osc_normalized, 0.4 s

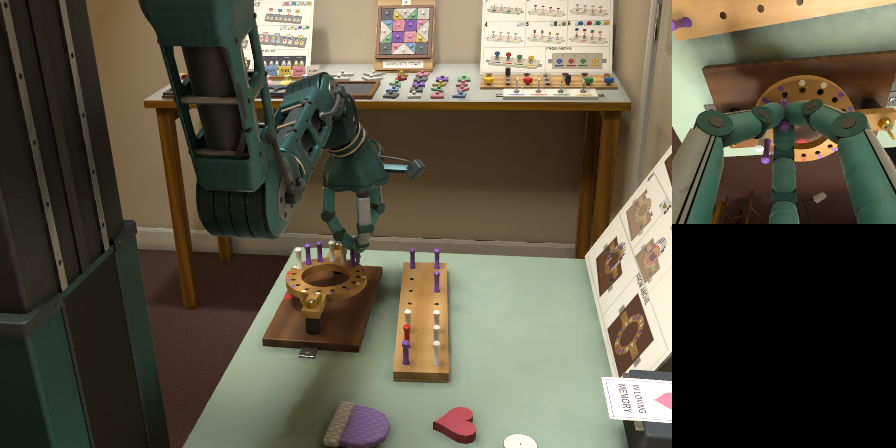R 142 398 106, 0 0 -100, -57 -82 0, 1, tips 0 -8 151, 8 4 152, -8 5 151. Base. Camera 336 -643 595, -19 90 -40, 98 19 -5

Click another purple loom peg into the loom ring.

[-0.002, -0.004, -0.037, 0.000, 0.000, 0.000, 0.81, 0.000, 0.000, 0.000, 0.000, 0.000, 0.000, 0.000, 0.000, 0.000, 0.000, 0.000, 0.000]
